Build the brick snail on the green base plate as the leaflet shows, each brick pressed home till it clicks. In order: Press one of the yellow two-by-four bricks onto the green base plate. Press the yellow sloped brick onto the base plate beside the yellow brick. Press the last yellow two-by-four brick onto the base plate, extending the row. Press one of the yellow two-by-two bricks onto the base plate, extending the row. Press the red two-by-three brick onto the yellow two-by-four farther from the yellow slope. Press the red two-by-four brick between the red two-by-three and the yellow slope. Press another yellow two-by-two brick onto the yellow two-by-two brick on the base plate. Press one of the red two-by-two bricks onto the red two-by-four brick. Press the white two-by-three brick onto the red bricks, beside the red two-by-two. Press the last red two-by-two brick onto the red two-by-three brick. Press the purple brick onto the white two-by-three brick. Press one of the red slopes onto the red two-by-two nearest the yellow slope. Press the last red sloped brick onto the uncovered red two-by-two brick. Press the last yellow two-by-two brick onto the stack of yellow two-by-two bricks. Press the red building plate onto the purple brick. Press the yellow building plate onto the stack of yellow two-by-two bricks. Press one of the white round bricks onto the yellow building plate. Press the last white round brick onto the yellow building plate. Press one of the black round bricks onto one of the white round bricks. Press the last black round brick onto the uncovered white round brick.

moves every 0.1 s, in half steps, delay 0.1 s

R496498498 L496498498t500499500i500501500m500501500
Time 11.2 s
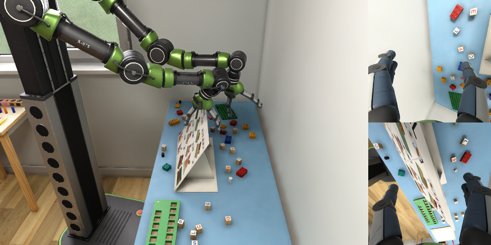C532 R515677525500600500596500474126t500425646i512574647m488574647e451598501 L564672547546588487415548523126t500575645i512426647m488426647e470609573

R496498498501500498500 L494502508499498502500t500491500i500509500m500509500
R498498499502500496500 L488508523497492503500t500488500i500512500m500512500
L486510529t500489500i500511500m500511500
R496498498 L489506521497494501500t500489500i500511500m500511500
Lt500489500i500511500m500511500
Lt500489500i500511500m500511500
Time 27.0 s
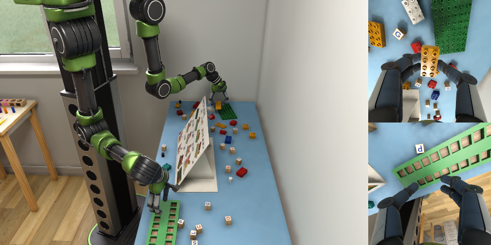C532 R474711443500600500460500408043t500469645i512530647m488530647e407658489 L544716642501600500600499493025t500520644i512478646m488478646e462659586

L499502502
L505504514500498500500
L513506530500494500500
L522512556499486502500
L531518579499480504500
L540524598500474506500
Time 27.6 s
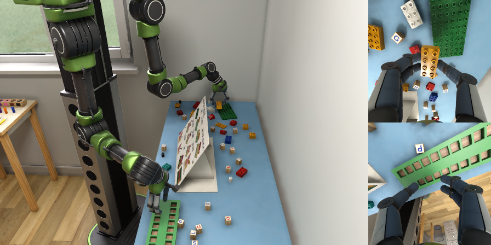C532 R474712442500600500460500408043t500469645i512530647m488530647e407658489 L547717648500600500600500497025t500520644i512478646m488478646e467658591

L545530609500470506500
L543536604501472504500
L536540590501478502500
L523540560
L512536534502492501500
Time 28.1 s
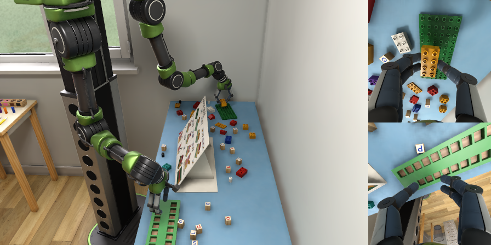C532 R474712443500600500460500408043t500469645i512530647m488530647e407658489 L555724667496600499599504515025t500520644i512478646m488478646e481653605

L504526516
hold
Lt500472488
hold
hold
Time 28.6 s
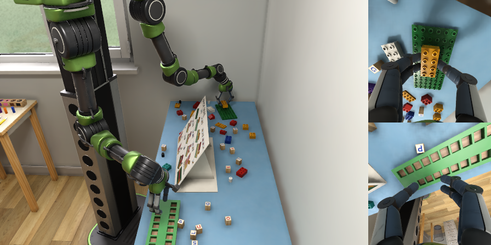C532 R474712443500600500460500408043t500469645i512530647m488530647e407658489 L556729670496600499598504517025t500521644i512479646m488479646e483652607

L501508498502502501500
L504518499
L504522501
L502520501
L500514500
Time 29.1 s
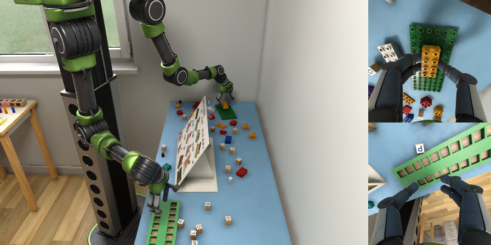C532 R474712443500600500460500408043t500469645i512530647m488530647e407658489 L557731670496600500599504516025t500521645i512479646m488479646e484651608

L498508499
L498506499
hold
hold
hold
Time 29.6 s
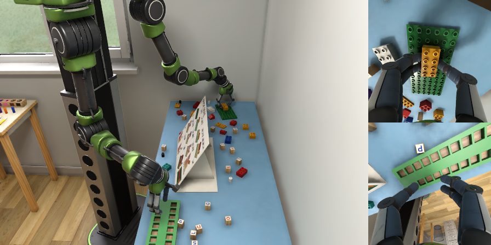C532 R474712443500600500460500408043t500469645i512530647m488530647e407658489 L557733671496600500599504516025t500521645i512479646m488479646e484651609

hold
Lt500477491i500521492m500521492
Lt500492498i500507498m500507498
Lt500501500i500499500m500499500
Lt500502500i500498500m500498500
Lt500503500i500497500m500497500
Lt500504500i500496500m500496500
Lt500505500i500495500m500495500
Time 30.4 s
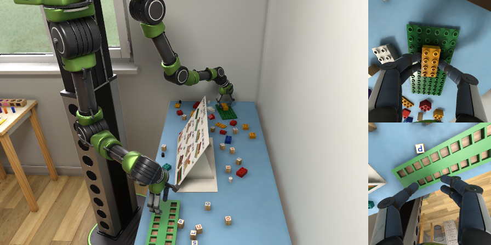C532 R474712443500600500460500408043t500469645i512530647m488530647e407658489 L557733671496600500599504516031t500525645i512477646m488477646e484651609

hold
hold
hold
L498494499
L500480500
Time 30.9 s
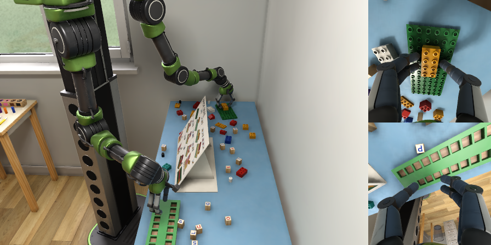C532 R474712443500600500460500408043t500469645i512530647m488530647e407658489 L557733671496600500599504516040t500529645i512472646m488472646e484651609

L506464500501500498500
L518460503501502496500
L530468504500502494500
L534482505500500494500
L530498504500500494500
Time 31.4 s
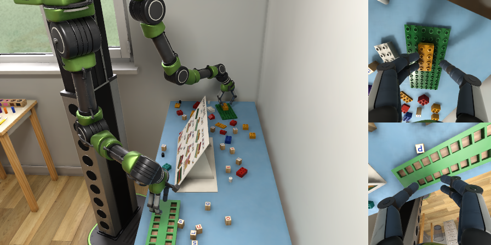C532 R474712443500600500460500408043t500469645i512530647m488530647e407658489 L561728671498600500599502516040t500529645i512472646m488472646e485651609

L518512503
L508522502
L502528501
L497532497m500499501
L497536497i500499501
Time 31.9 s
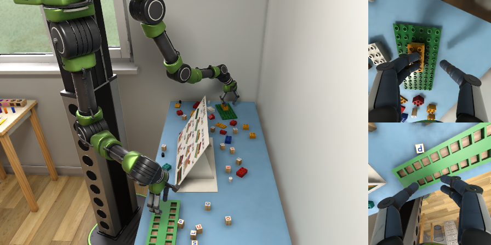C532 R473712442501600500460500408043t500469645i512530647m488530647e407658489 L564730672500600501599500516040t500529645i512472645m488472645e488649612

L497540497
L497536497i500498502m500498502
L495532497
L495512497
L495492497i500498503m500498503
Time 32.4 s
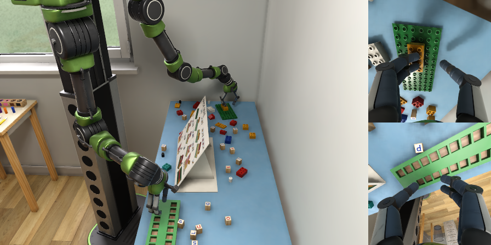C532 R473712442501600500460501408043t500469645i512530647m488530647e407658489 L564731672498600501599501516040t500529645i512472645m488472645e490648612

L495488497
L494488498
hold
hold
Li500501499m500500499
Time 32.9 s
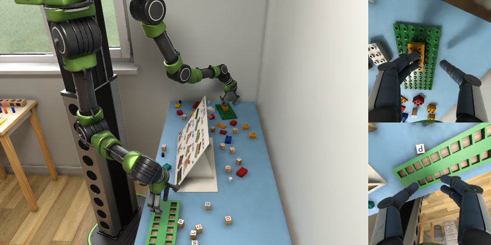C532 R474712443500600500460500408043t500469645i512530647m488530647e407658489 L564729672499600500599501516042t500529645i512470648m488470648e488649611

R496500499 Lm500501499
L498496499
L494484500500502500500t500501500i500500499
L483470502500510500500
L457466505498532499500
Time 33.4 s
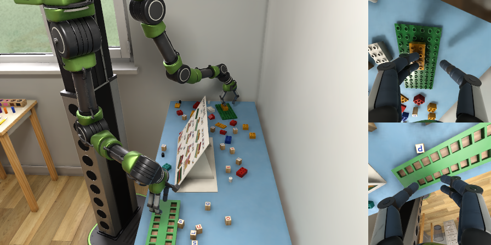C532 R474712443500600500460500408043t500469645i512530647m488530647e407658489 L563728672500600500599500514042t500530645i512471647m488471647e486650610

L432470507496556499500
L414480510499578498500
L410490511502592494500
L413496510507598489500
L417498509512600487500
